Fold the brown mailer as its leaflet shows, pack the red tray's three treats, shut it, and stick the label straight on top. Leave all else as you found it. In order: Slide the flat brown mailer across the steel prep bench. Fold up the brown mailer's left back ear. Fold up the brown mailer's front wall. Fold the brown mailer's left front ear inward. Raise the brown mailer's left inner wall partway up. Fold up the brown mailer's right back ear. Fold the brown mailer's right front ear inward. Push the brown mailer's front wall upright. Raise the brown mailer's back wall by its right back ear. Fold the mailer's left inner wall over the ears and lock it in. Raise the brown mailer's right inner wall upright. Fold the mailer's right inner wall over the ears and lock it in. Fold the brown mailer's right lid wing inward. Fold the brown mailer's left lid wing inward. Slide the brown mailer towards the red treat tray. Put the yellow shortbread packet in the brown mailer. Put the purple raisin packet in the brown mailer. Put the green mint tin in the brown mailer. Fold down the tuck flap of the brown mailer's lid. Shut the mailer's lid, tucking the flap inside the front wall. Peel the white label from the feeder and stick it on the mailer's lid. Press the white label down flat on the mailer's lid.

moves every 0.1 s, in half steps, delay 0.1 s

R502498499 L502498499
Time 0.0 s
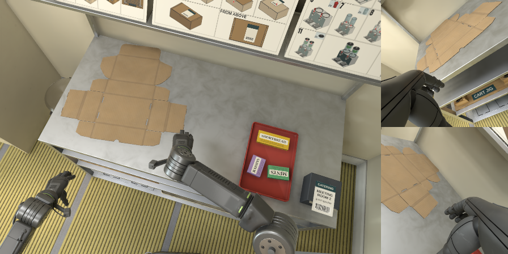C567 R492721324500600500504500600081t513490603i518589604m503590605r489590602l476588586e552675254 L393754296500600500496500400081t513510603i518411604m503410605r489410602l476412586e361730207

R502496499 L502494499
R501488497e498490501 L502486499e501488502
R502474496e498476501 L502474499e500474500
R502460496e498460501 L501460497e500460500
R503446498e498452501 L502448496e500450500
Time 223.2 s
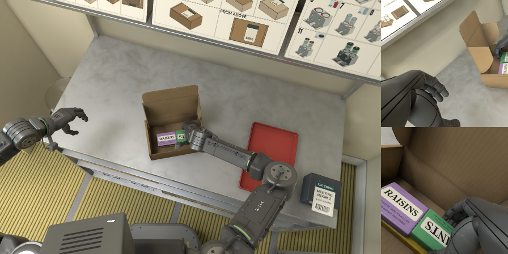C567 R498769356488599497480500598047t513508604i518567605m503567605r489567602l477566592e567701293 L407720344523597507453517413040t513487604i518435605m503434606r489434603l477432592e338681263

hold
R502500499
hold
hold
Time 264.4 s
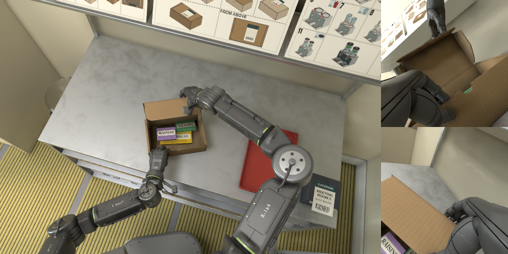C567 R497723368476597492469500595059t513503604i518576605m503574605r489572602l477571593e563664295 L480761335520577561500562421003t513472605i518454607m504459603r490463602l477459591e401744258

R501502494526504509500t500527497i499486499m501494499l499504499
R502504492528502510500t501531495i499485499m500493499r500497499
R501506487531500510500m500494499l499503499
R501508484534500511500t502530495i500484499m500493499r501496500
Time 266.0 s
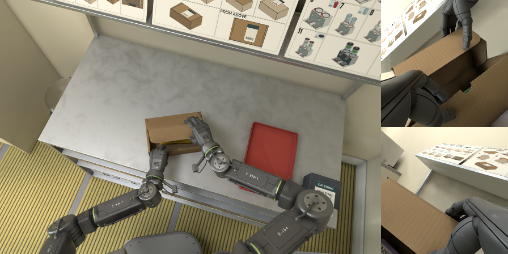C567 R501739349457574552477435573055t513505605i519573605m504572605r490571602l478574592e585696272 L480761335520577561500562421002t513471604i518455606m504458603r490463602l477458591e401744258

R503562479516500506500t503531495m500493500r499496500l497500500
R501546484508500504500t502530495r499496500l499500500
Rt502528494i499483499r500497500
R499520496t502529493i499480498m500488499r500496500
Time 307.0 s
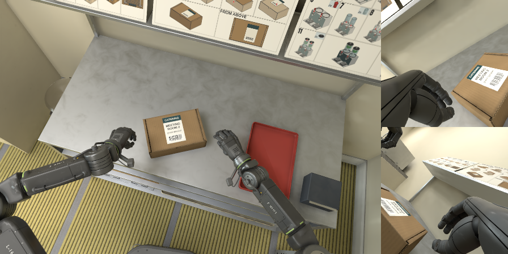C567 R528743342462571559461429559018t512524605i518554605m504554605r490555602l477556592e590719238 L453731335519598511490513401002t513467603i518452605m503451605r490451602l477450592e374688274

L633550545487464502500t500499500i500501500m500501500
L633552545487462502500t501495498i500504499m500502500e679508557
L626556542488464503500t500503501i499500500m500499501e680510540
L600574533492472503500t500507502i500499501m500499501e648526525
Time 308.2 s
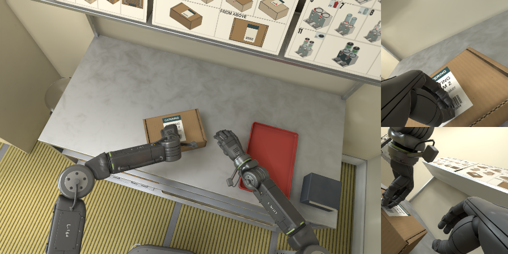C567 R528743341462571559461429559018t512524605i518554605m504554605r490555602l477556592e590719238 L488756348513599504524500403004t513469604i518452605m503453604r490452602l477450592e421696291

hold
hold
Lm500497503
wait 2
R503490501t500494500i500506501m499506501r500506500l500506500 L491468494499502498500t500506500i500493500m500489503r500495501l500494500
R506480501t500489500i500512501m499512501r500512500l500511500 L478426489502506499500t500511500i500487499m501482503r500489501l499489500
R508472502t500484500i500516500m500514500r500512500l500516500 L441404477506514498500t500516500i500483500m501477501r500486500l500488500e415442483
R506468498t500483500i500517500m500515500r500514500l500516499 L406410462511526498500t500518500i500483500m500487499r500485500l499484500e372442471
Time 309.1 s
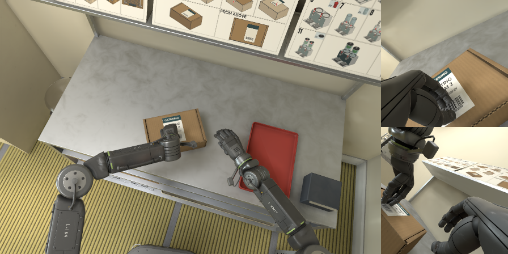C567 R529742342461571559461429559029t512519605i518560606m503560606r489561602l477562592e590719238 L488752348513599504523500403017t513475604i518446605m504444607r490447603l477444592e419694290

R506468498t500484500i500515500m500516500r500515500l500514497 L380426451512532497500t500518500i500483500m499487498r500484500l500485500e342458460
R507470500r500512500 L370436448514536495500t500517500i500485500m499487499r500486501l501486498e332472445
R511470502i500504499r500507500 L367440448513536498500i500490500r500487499e332486431
R511470502 L366442446513538498500m500495500l500494498e337498417
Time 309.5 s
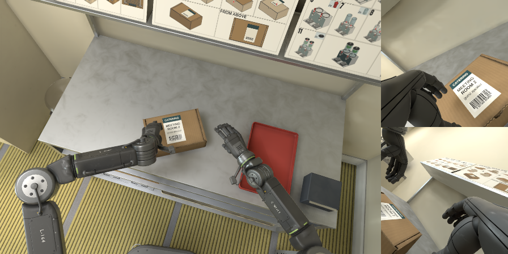C567 R530738342461571559461429559067t512500605i518579606m503579606r489579602l477581589e591717237 L471739342516598508508507401060t513496605i518424605m503424605r490427603l476425592e396685285

R511470502 L366442446513538498500e345510405
R510470500 L371446450513536498500e362520401
R510470500 L406462462509526499500
R510472500
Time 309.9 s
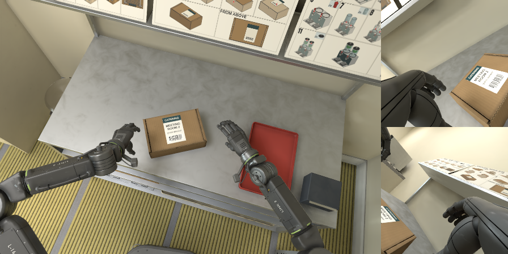C567 R532733343462571559461429559070t512498605i518580605m503581606r489581602l477582589e591716237 L450730334519597513487516402070t513502605i518419605m503419605r490419602l477419589e371686270

R508480502 L482492491
L495498496
hold
hold
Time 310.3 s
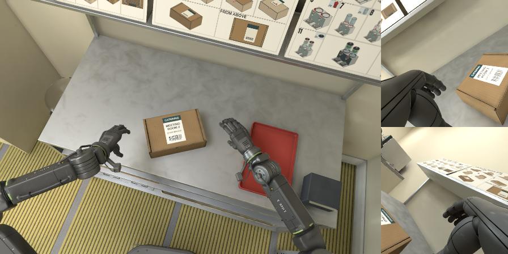C567 R534730343462571559461429559070t512498605i518580605m503581606r489581602l477582589e591715237 L444727331521597514481517403070t513502605i518419605m503419605r490419602l477419589e364688265

hold
hold
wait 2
R501498494
hold
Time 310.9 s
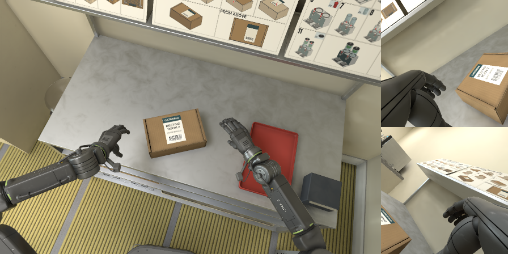C567 R534729343462571559461429559070t512498605i518580605m503581606r489581602l477582589e591715237 L444727331520597513481517403070t513502605i518419605m503419605r490419602l477419589e364688265

hold
hold
R499498498
hold
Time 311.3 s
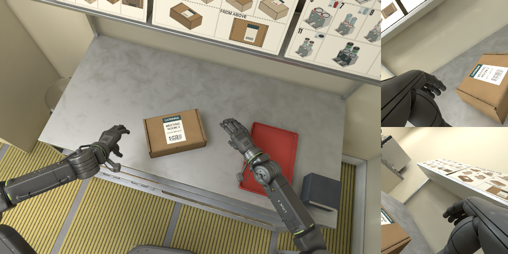C567 R534729343462571559461429559070t512498605i518580605m503581606r489581602l477582589e591715236 L444727331520597513481517403070t513502605i518419605m503419605r490419602l477419589e364688265

hold
hold
hold
hold
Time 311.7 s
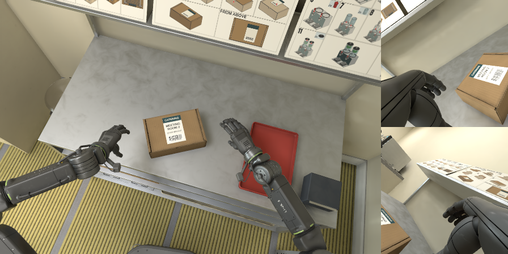C567 R534729343462571559461429559070t512498605i518580605m503581606r489581602l477582589e591715236 L444727331520597513481517403070t513502605i518419605m503419605r490419602l477419589e364688265

hold
hold
hold
hold
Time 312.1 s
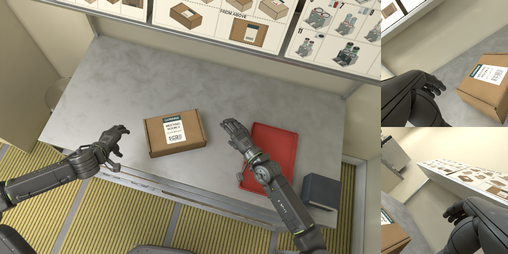C567 R534729343462571559461429559070t512498605i518580605m503581606r489581602l477582589e591715236 L444727331520597513481517403070t513502605i518419605m503419605r490419602l477419589e364688265

done
